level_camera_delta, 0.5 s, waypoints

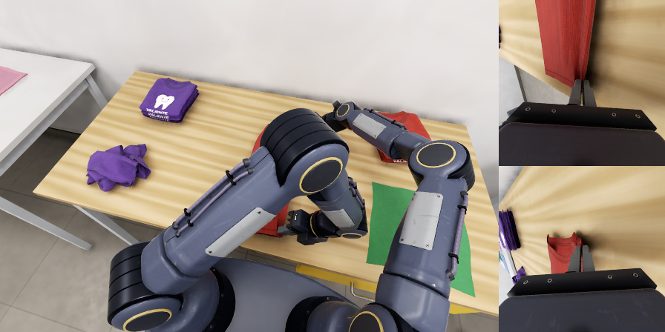R 191 700 617, -53 77 36, 77 61 -20, 3. L 100 704 241, -58 80 15, 78 60 -20, 4. Base. Head 14 56. Camera 1551, 0 83 56, 100 0 0

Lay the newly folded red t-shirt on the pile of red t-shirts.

R500500501500501500519 L499500500499500499518 B500500500
